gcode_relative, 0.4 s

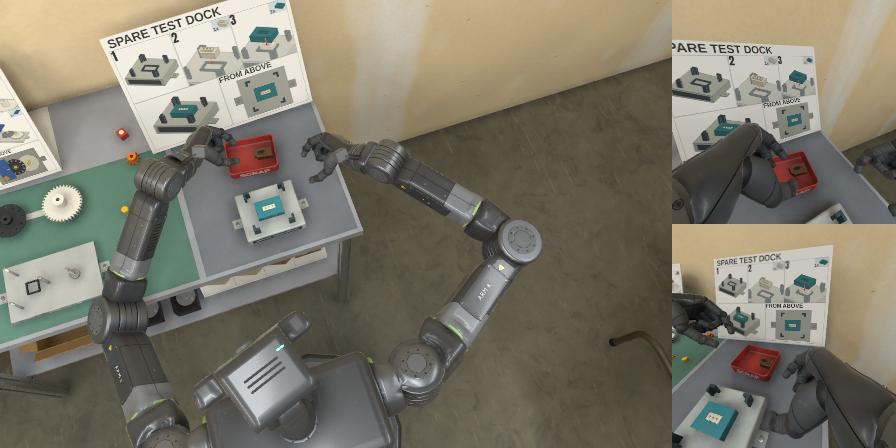R 562 -188 94, 1 66 -75, 100 -4 -1, 34, tips 15 13 124, 15 80 125, 7 44 74, -10 40 66, -22 39 60. L 634 -34 134, -7 -65 -75, -99 11 0, 18, tips 15 -24 124, 15 -69 125, 6 -44 74, -10 -40 66, -21 -39 59. Base. Camera 0 -53 1304, 32 -11 -94, -33 -94 0

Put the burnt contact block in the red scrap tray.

M2
